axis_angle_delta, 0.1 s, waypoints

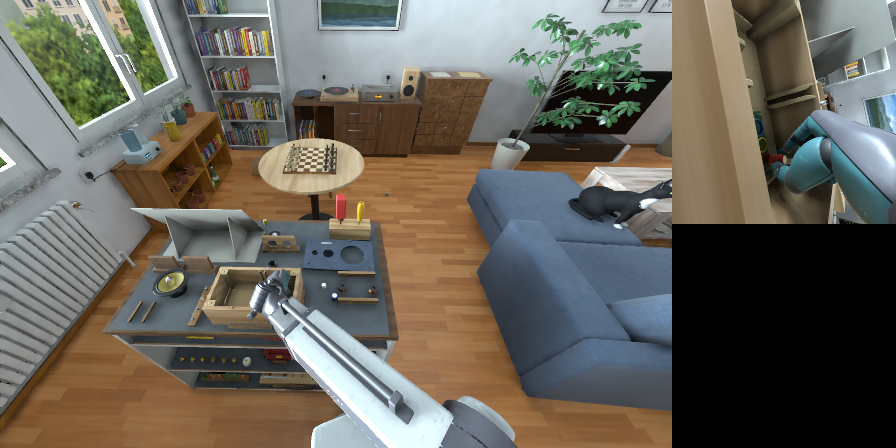R 531 369 69, 23 -40 -89, 86 50 0, 0, tips 15 38 121, 16 62 122, 7 32 73, -8 28 67, -17 30 59. Base. Camera 36 175 879, 73 2 -69, 2 -100 0

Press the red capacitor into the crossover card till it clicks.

position: -0.2 0.1 -0.6; rotation: 0.85 0.53 -0.01 0.1; thumb: 0.1 0.7 -0.3; index: 0.1 -0.6 -0.1; middle: 0.0 0.0 0.0; ring: 0.0 0.0 -0.1; little: 0.0 0.0 0.1
base: 0.0 -0.1 0.0
